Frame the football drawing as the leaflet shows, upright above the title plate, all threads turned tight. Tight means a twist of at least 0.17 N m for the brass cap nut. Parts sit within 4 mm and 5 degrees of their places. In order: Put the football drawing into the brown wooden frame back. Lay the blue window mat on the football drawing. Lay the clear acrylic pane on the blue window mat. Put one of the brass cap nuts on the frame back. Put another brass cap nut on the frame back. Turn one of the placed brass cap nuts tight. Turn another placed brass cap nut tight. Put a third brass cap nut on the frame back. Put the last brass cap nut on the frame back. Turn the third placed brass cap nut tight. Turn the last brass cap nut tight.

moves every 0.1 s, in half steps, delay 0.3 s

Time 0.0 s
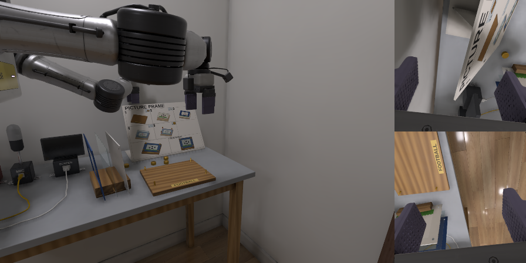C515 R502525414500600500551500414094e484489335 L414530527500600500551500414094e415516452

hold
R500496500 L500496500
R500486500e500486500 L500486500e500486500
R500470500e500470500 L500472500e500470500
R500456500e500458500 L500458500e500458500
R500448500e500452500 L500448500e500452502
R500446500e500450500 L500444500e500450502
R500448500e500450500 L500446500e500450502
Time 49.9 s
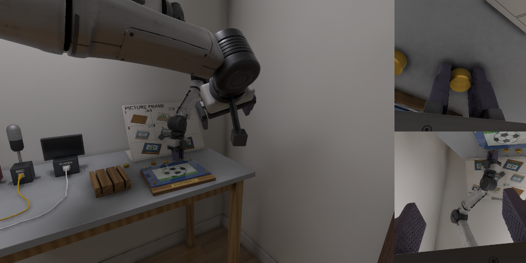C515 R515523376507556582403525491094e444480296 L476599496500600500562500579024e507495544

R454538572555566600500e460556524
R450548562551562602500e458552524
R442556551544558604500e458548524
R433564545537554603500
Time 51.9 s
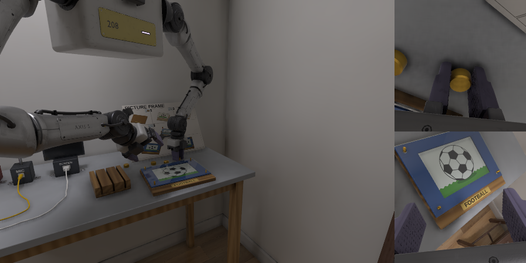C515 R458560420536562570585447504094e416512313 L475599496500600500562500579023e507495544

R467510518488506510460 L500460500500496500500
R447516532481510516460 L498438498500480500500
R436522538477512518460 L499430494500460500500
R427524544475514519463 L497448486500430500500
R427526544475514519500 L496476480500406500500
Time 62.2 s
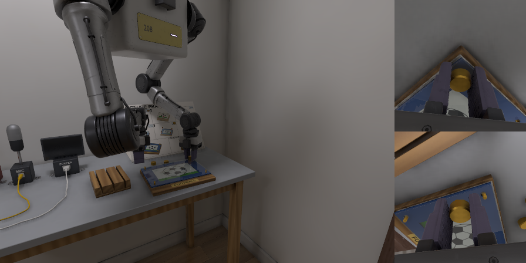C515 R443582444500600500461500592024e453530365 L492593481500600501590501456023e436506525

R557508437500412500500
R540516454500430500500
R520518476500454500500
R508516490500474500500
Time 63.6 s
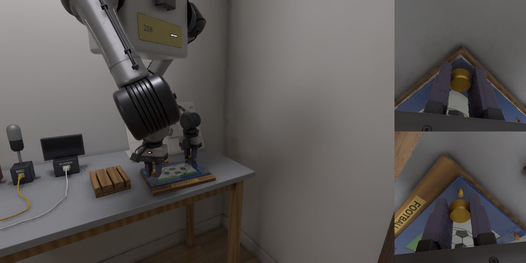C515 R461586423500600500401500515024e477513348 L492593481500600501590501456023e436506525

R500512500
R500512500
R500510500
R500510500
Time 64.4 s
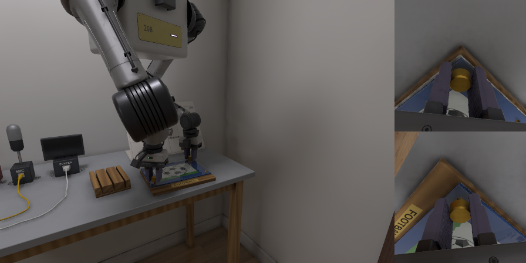C515 R461591423500600500401500515024e476515349 L492593481499600501590501456023e436506525

R500500500
hold
hold
hold
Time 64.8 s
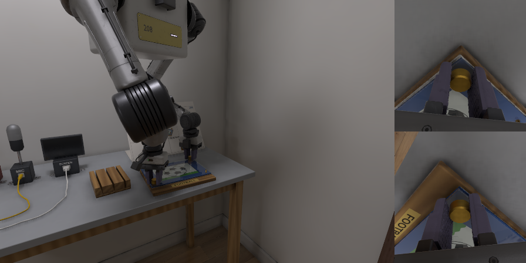C515 R461593423500600500401500515023e476515349 L492593481500600501590501456023e436506525

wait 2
R500500500500508500500 L500500500500508500500
R500500502500548500500 L500500500500550500500
R500500502500596500500 L500500500500596500500
R500500502500622500500 L500500500500622500500e608506598
R500500502500626500500 L500500500500626500500
R500500502500628500500 L500500500500626500500
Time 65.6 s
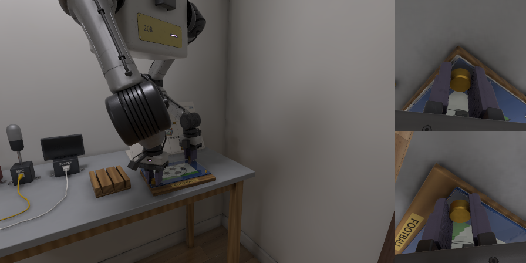C515 R461593423500600500407500536023e473516348 L492593481500600501578501437023e439506528

R500500502500628500500 L500500500500626500500
R500500502500628500500 L500500500500626500500e628506545
R500500502500628500500 L500500500500626500500
R500500502500628500500 L500500500500626500500
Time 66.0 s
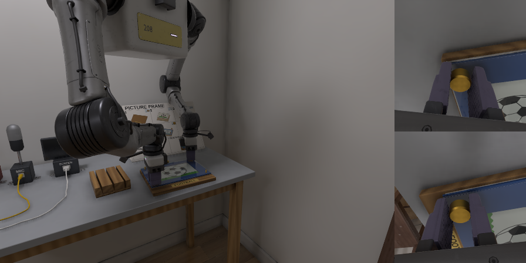C515 R461593423500600500469500595023e452523346 L492593481501600501500501400023e461507546

R500500502500628500500 L500500500500626500500
R498500502500628500500 L500500500500626500500
R498500502500628500500 L500500500500626500500
R498500502500628500500 L500500500500626500500
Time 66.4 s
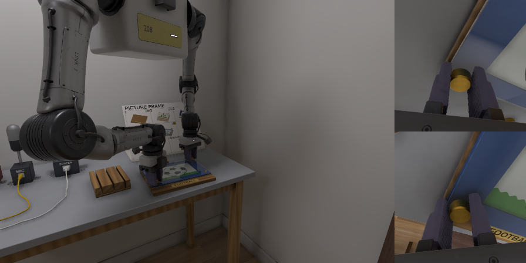C515 R461593423500600500555500584023e433527349 L492593481501600500422501438023e486508553

R498500502500630500500 L500500500500626500500
R498500502500628500500 L500500500500626500500
R498500502500628500500 L500500500500626500500
R500500502500628500500 L500500500500628500500
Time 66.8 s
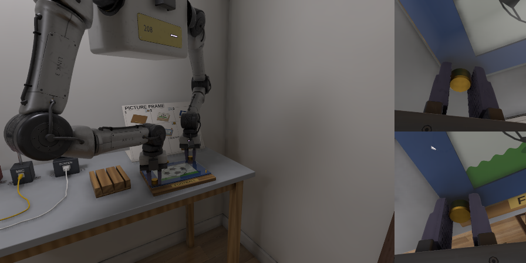C515 R461593423500600500600500509023e415529358 L492593481501600499402501522023e505508552

R500500502500628500500 L500500500500628500500
R500500502500628500500 L500500500500626500500
R500500502500628500500 L500500500500626500500
R500500502500628500500 L500500500500628500500
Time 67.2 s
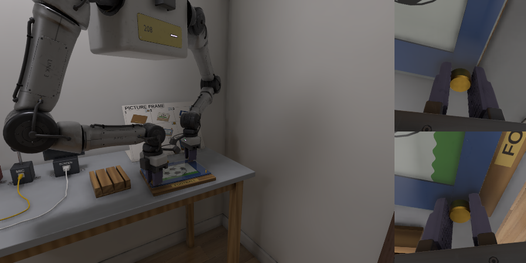C515 R461593423500600500570500428023e401529371 L492593481500600499456501590023e519508548

R500500502500628500500 L500500500500628500500
R500500502500628500500 L500500500500626500500
R500500502500620500510 L500500500500618500510
R498500500500580500509 L500500500500578500509
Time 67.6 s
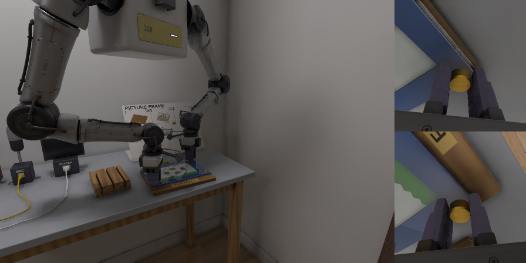C515 R461593423500600500488500401023e389526390 L492593481499600500543501590023e530508543

L500500500500532500500
hold
R498500500500500500500
hold
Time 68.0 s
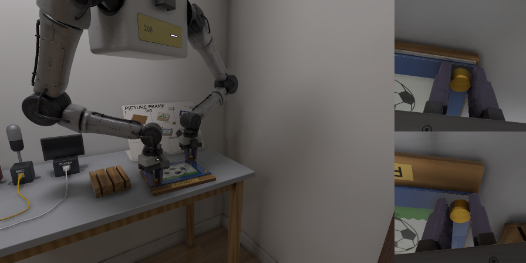C515 R461593423500600500428500431023e385520410 L492593481499600500590501543023e539508536

R502500502500492500500 L502500500500492500500
R502500502500450500500e507516448 L500500500500450500500
R502500500500404500500 L500500498500404500500
R499500496500378500500 L498500498500378500500
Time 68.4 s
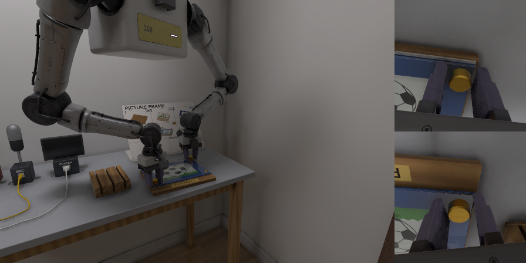C515 R461593423500600500427500431032e384520411 L492593481499600500590501543032e539508536

R500500500500374500500 L500500500500374500500
R500500502502372500500 L500500502500372500500
R500500500500372500500 L502500500500372500500
R500500498500374500500 L500500498500374500500e450502526
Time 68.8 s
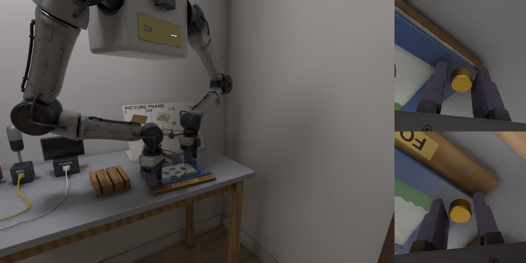C515 R461593423500600500485500401032e387524396 L492593481499600500545501590032e533508541

R500500500500374500500 L500500500500374498500
R502500500500374502500 L500500502500374498500
R502500500500374502500e575504423 L500500500500372500500
R502500500500374500500 L500500500500372500500
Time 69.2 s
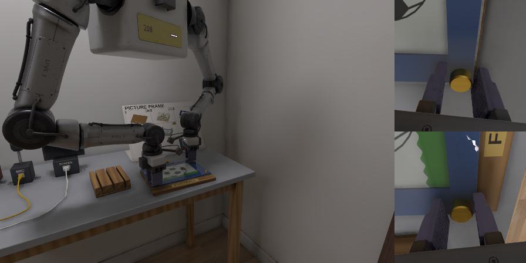C515 R461593423500600500568500427032e396528376 L492593481499600499458500591032e522508547

R500500498500374500500 L502500500500374500500
R498500500502372502500 L498500500500374500500
R500500502500372502500 L500500500500374500500
R502500500500374500500 L500500500500374500500
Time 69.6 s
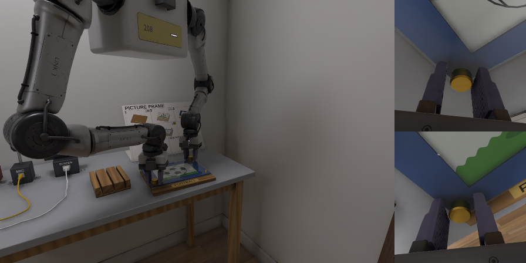C515 R461593423500600499600500507032e411529361 L492593481501600499403501523032e509508551

R500500502500374500500 L500500500500372500500
R500500500502374500500 L498500500500374500500e396500489
R502500500500374502500 L500500498502374500500
R502500500500374502500 L500500500502374500500
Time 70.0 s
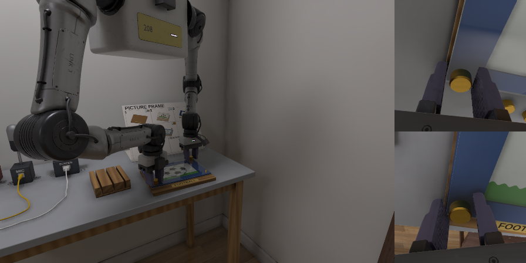C515 R461593423500600499556500583032e427528351 L492593481500600500421500439032e492508553

R500498502500378500500 L500500500500376500500
R498500500500398500500 L498500502500398498500e404494455
R500500500500424500467 L500500500500424498468
R502500500500458502500 L500500500502460500500
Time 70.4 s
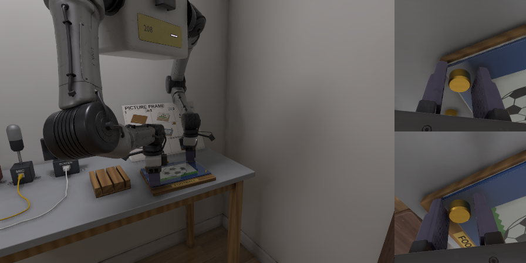C515 R461593423500600500471500596032e447525346 L492593481500600501499501400032e469508549

L500500500500486500500
hold
L500500500
hold
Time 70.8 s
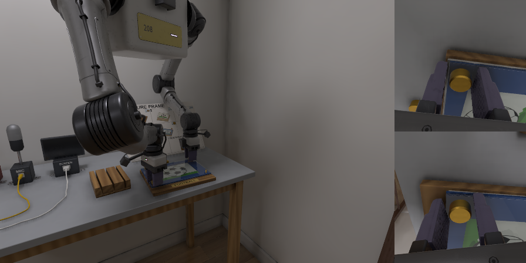C515 R461593423500600500431500572029e460521346 L492593481500600501543501410032e453507541

hold
hold
R500500502500508500500 L500500500500508500500
R500500502500550500500 L500500500500550500500
R500500502500596500500 L502500498500596500500
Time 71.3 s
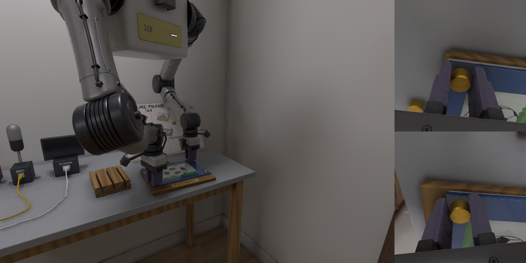C515 R461593423500600500431500573023e460521346 L492593481500600501543501410023e453507541

R500500502500622498500 L500500498500622500500
R500500502500628498500 L502500498500626500500e626504544
R500500502500630500500 L500500498500628500500
R500500502500628500500 L500500500500628500500
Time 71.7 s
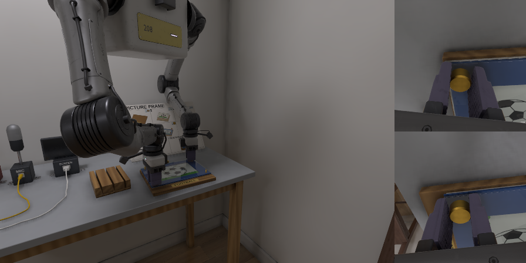C515 R461593423500600500458500591023e452523346 L492593481500600501512501401023e462507546

R500500502500628500500 L500500500500626500500
R500500500500630500500 L500500500500628500500
R500500500500628500500 L500500500500626500500
R500500500500628500500 L502500500500626500500
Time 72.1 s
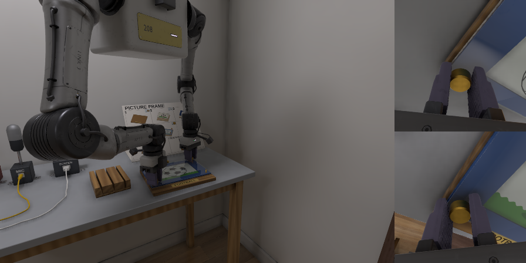C515 R461593423500600500544500590023e433527349 L492593481501600500430501429023e486508553

R500500500500628500500 L502500500500626500500
R500500500500628500500 L502500500500628500500
R500500500500630500500 L502500500500628500500
R500500500500628500500 L502500500500626500500
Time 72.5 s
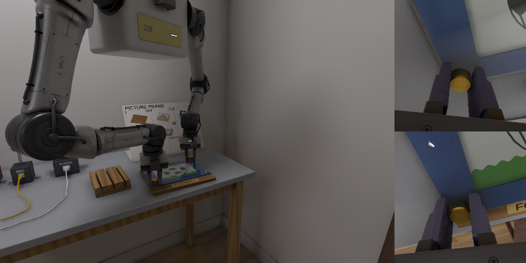C515 R461593423500600500598500522023e415529358 L492593481501600500400501510023e505508552

R498500500500628500500 L502500500500628500500
R498500500500628500500 L502500500500626500500
R498500500500628500500 L502500500500626500500
R498500500500628500500 L502500500500626500500
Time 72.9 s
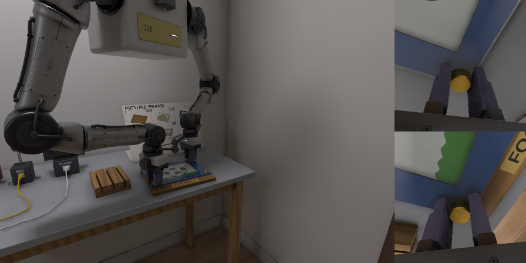C515 R461593423500600500578500437023e401529371 L492593481500600499446501584023e519508548

R498500500500628500500 L502500500500626500500
R498500500500620500500 L502500500500618500500
R498500500500578500500 L502500500500578500500
R498500500500532500500 L502500498500532500500
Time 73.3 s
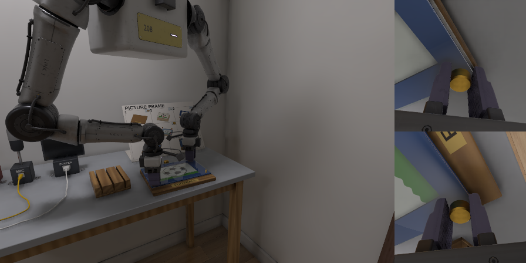C515 R461593423500600500499500400023e389525390 L492593481499600500532501595023e530508542

hold
hold
R498500500500500500510 L500500498500498500510
R498500500500500500509 L500500498500498500509
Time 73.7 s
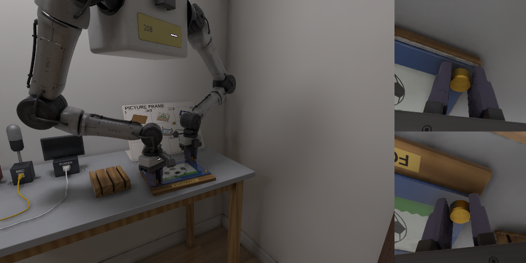C515 R461593423501600500445500416023e385521404 L492593481499600500578501563023e537507538

hold
hold
L500500500500500500500
hold
R502500500500490500500 L500500500500492500500
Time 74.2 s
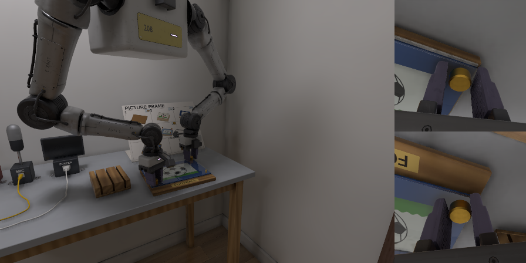C515 R461593423500600500445500417030e385521405 L492593481499600500578501563032e537508538

R502500500500450500500e513516449 L500500498500450500500
R502500500500404500500 L500500498500404500500
R500500498500378500500 L500500500500378500500
R498500500500374502500 L498500502500374500500e453500531
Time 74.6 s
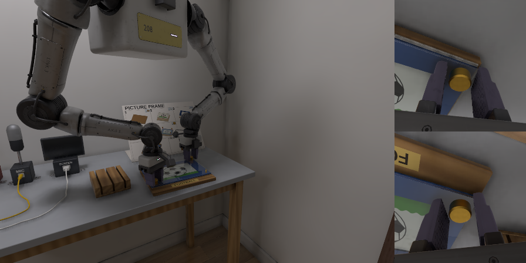C515 R461593423500600500449500414032e385521404 L492593481499600500575501567032e537508538

R500500500500374502500 L500500502500374500500
R500500500500372500500 L502500500500374500500
R500500500502374500500 L500500498500374500500
R498500500500374502500 L498500500500372500500
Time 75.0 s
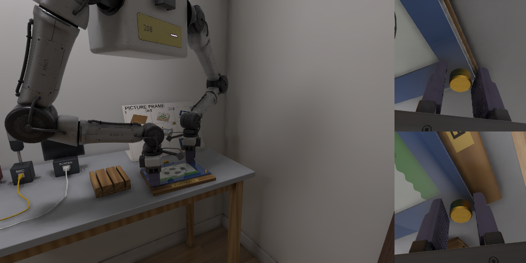C515 R461593424500600500530500405032e391526385 L492593481499600500500500600032e528508544

R500500498500374500500 L500500500500372498500
R502500500500372500500 L500500500500374498500
R500500500500374500500 L498500500500374500500
R502500502500374502500 L500500500500374500500
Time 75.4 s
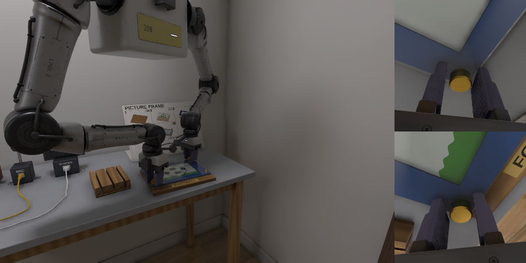C515 R461593423500600500593500464032e403529368 L492593481500600499422500562032e517508549

R500500500500374502500 L502500500500374500500
R502500500500374500500e591490453 L500500500500372500500
R500500500502374500500 L500500500500374500500
R500500502502374502500 L498500500500374500500
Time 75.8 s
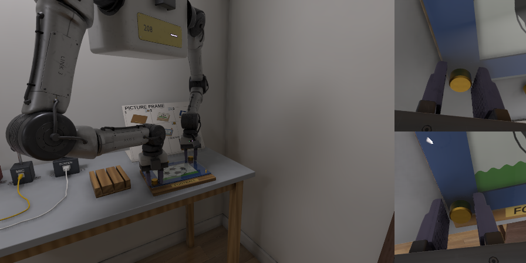C515 R461593423500600499586500551032e418529356 L492593481501600500402501478032e501508553

R500500500500372502500 L500500500500374500500e390500478
R500500500500374500500 L498500500500374500500
R502498500500374500500 L500500500502374500500
R500498500500378500500 L500500500502378500500e384496442
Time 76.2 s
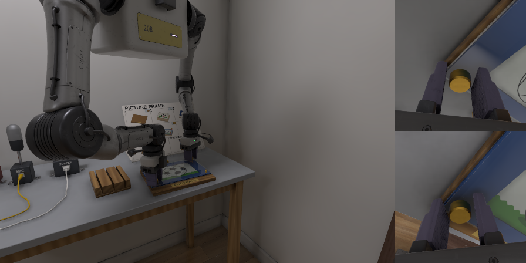C515 R461593423500600500514500599032e437527348 L492593481500600500456500410032e481508552

R500500500500396500500 L500500500500396500500
R500500500500424502468 L500500500500424498468
R500500502500458502500 L498500500500458498500
R500500500
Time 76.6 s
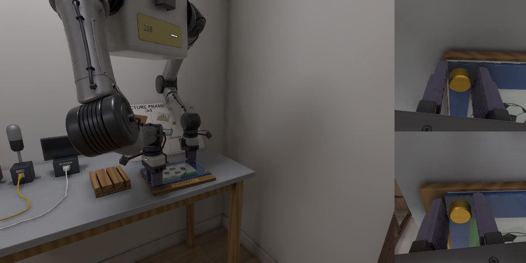C515 R461593423501600500433501575032e457522346 L492593481499600501541501409032e457508543

hold
hold
hold
R500500500500508500500 L500500500500508500500
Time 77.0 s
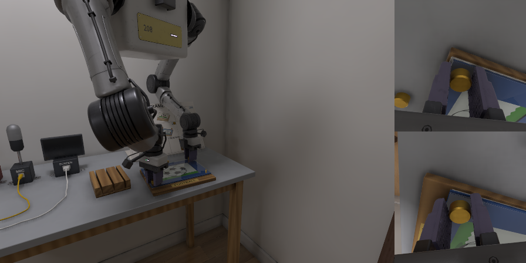C515 R461593423500600500416500555024e466519347 L492593481500600500563500423024e447507536

R500500502500550500500 L502500500500550500500e552504537
R500500502500596500500 L502500500500596500500
R500500502500622500500 L502500498500622500500
R500500502500628500500 L502500498500628500500
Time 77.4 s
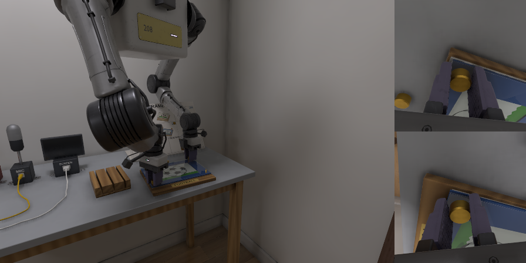C515 R461593423500600500419500559023e466519347 L492593481500600500559500420023e447507537

R500500502500628500500 L502500498500628500500e628504543
R500500502500628500500 L502500498500628500500
R500500500500628500500 L502500498500628500500
R500500500500628500500 L502500498500628500500
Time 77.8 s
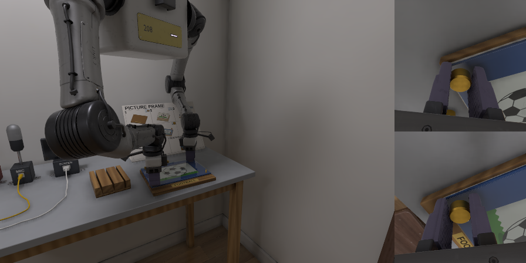C515 R461593423500600500489500599023e448524346 L492593481501600500480500402023e468508549

R500500500500628500500 L502500498500628500500
R500500500500628500500 L502500498500628500500
R500500500500628500500 L502500498500630500500
R500500500500628500500 L500500498500628500500
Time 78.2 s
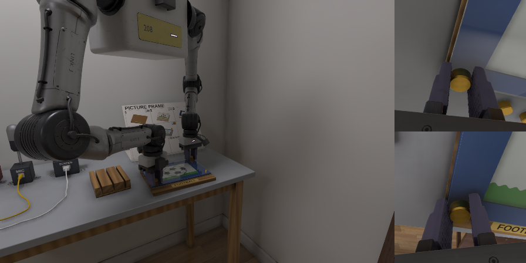C515 R461593423500600500571500571023e428528351 L492593481501600500411500454023e492508553

R500500500500628500500 L500500498500628500500
R500500500500628500500 L500500498500628500500
R500500500500628500500 L500500498500628500500
R500500500500628500500 L500500498500626500500
